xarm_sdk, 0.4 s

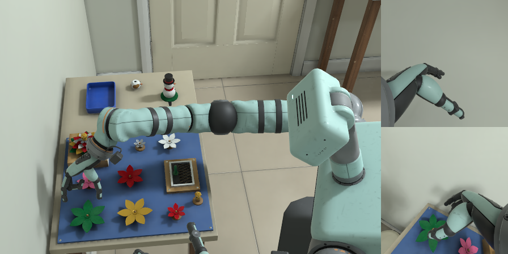R 712 115 903, -16 41 -90, 93 37 1, 47, tips 13 -1 104, 13 80 105, 5 37 63. L 411 366 1246, 77 -62 14, -59 -79 -18, 81, tips 13 10 103, 18 -89 104, 3 -90 105. Camera 280 731 1917, 17 -66 -73, -96 -26 1
right.set_servo_cartesian([712.4, 115.1, 903.2, 179.6, -26.3, 111.6])
right.set_gripper_position(493)
right.move_thumb(12.9, -1.1, 104.2)
right.move_index(13.2, 80.0, 105.1)
right.move_middle(5.1, 36.5, 62.6)
left.set_servo_cartesian([411.3, 365.8, 1245.9, -51.7, -76.6, -166.0])
left.set_gripper_position(850)
left.move_thumb(12.7, 10.3, 103.3)
left.move_index(17.8, -89.0, 104.3)
left.move_middle(3.4, -89.5, 105.3)

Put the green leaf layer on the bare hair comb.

right.set_servo_cartesian([713.4, 114.9, 891.5, 179.4, -26.3, 111.4])
right.move_index(13.3, 80.1, 105.1)
right.move_middle(5.1, 36.5, 63.0)
left.set_servo_cartesian([411.2, 365.4, 1246.1, -51.9, -76.6, -165.9])
left.move_middle(3.4, -89.4, 105.3)
